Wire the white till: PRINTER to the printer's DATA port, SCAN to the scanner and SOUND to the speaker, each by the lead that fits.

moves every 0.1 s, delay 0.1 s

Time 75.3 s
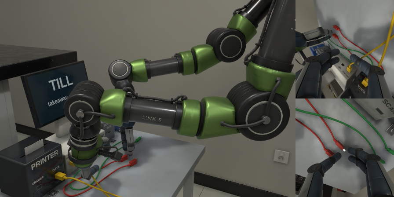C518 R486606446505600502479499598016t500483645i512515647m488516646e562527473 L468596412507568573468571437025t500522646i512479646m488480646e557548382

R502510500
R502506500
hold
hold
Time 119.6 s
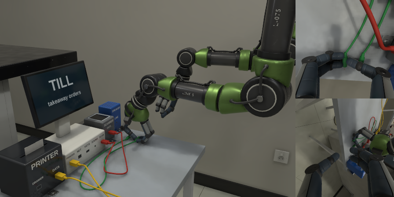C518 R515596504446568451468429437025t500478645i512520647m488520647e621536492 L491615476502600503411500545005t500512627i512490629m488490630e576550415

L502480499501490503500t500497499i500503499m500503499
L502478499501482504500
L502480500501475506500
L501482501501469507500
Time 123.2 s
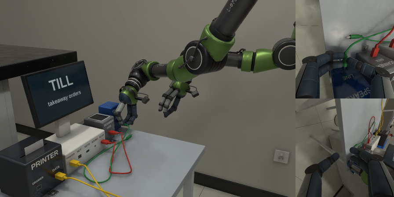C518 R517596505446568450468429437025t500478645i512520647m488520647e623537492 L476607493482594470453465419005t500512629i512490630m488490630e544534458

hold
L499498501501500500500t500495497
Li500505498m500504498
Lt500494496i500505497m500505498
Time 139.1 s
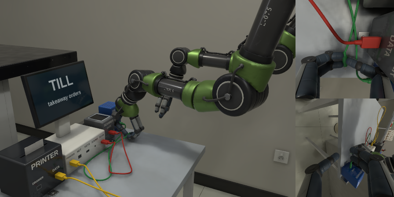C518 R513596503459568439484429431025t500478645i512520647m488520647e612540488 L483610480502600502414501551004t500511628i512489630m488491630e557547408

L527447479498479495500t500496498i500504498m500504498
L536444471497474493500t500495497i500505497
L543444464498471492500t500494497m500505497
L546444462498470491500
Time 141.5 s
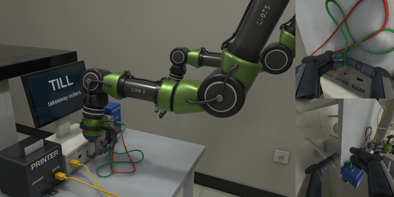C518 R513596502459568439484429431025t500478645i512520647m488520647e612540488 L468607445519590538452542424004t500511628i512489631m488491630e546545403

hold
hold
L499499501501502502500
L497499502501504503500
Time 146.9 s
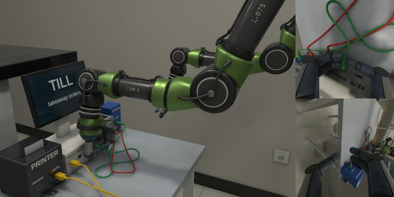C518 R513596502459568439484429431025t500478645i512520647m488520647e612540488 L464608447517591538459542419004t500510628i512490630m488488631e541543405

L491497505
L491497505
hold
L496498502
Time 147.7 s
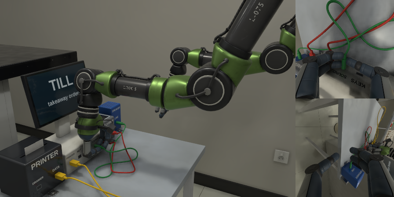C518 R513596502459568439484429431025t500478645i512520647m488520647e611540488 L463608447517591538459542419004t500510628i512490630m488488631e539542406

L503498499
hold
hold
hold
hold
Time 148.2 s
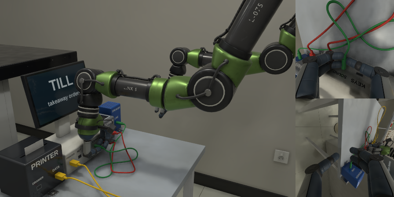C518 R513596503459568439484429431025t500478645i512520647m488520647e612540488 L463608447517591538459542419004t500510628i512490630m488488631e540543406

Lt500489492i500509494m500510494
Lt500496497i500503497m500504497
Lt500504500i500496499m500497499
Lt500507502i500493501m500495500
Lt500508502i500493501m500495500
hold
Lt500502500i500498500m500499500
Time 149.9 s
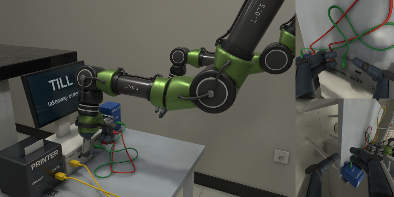C518 R513597503459568439484429431025t500478645i512520647m488520647e612540488 L465603444516591538458541419038t500528630i512473631m488473631e545545403

L550463467506500513500
L552469470506500512500
L544476477505501510500
L528485486
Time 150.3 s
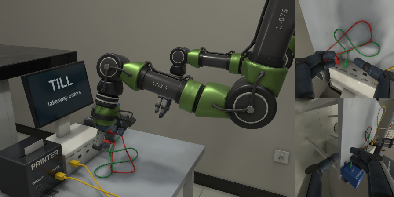C518 R513596502459568439484429431025t500478645i512520647m488520647e612540488 L477593436505590543454540421039t500529630i512472631m488472631e562549395

L514493494
hold
L502499500501500500500
hold
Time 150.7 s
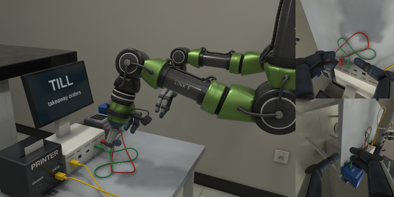C518 R513596503459568439484429431025t500478645i512520647m488520647e611540488 L484590432501589546451540423040t500529630i512472631m488472631e572550392

hold
L502499499
hold
hold
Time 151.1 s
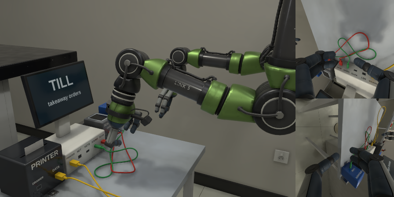C518 R513596502459568439484429431025t500478645i512520647m488520647e612540488 L484590432501589546451541423040t500529630i512472631m488472631e572550391

L501500499
hold
hold
hold
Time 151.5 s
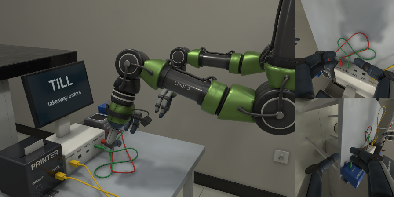C518 R513596503459568439484429431025t500478645i512520647m488520647e612540488 L484590432501589546451541423040t500529630i512472631m488472631e572550391

hold
hold
hold
hold
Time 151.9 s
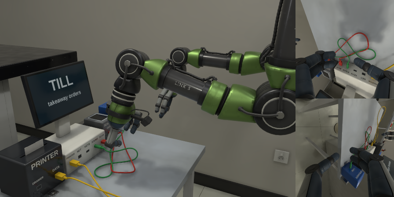C518 R513596502459568439484429431025t500478645i512520647m488520647e612540488 L484590432501589546451541423040t500529630i512472631m488472631e572550391

hold
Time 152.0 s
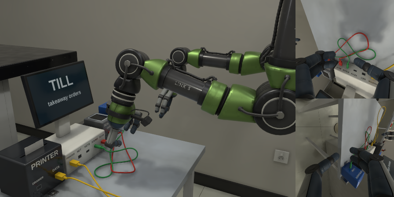C518 R513596502459568439484429431025t500478645i512520647m488520647e612540488 L484590432501589546451541423040t500529630i512472631m488472631e572550391

hold
L501499500
done
